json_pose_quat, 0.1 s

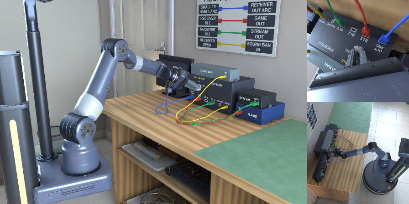R 722 204 105, 85 -24 -47, -15 74 -66, 13. Base. Camera -114 -1179 478, 38 89 -27, 92 -40 -1
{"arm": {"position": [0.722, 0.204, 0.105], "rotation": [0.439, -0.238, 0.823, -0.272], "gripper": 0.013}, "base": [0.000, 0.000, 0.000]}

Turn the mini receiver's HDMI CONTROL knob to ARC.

{"arm": {"position": [0.721, 0.204, 0.104], "rotation": [0.444, -0.208, 0.847, -0.207], "gripper": 0.000}}
